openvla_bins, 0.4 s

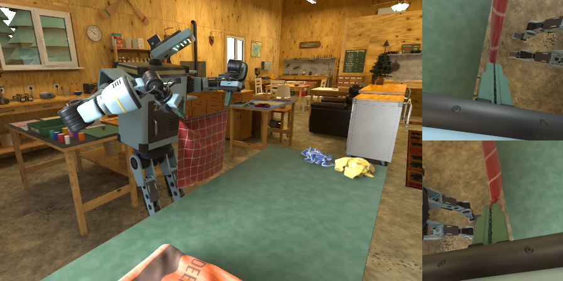R -127 -111 1085, 44 51 74, 79 17 -59, 2. L 88 -198 1348, -19 98 2, -79 -17 59, 1. Base. Camera 1374, -2 -96 -29

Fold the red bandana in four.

140 156 127 130 128 128 1 141 156 127 128 128 128 0 128 128 128
